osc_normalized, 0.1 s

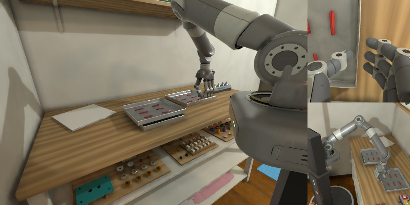R 278 -528 61, 0 0 -100, -80 60 0, 23, tips 0 -24 176, 30 22 178, 0 22 178, -30 22 178. Base. Camera 226 454 332, 37 -87 -32, -92 -38 -3

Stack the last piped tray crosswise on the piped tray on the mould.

[0.002, 0.001, -0.026, 0.000, 0.000, 0.000, 0.71, 0.000, 0.008, -0.001, 0.000, 0.000, 0.000, 0.000, 0.000, 0.000, 0.000, 0.000, 0.000, 0.000, 0.000, 0.000]
